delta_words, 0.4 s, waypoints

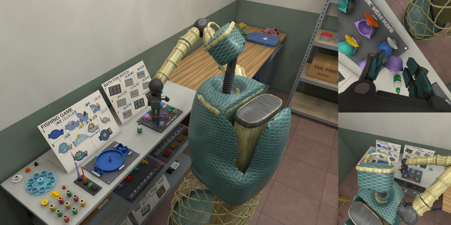R -54 1035 1291, -1 100 -1, 0 -1 -100, 57. Camera 1137, 2 61 79, 100 -3 0

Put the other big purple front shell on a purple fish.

R right 44 down 8 away 86 cw 27 tipright 1 close 10
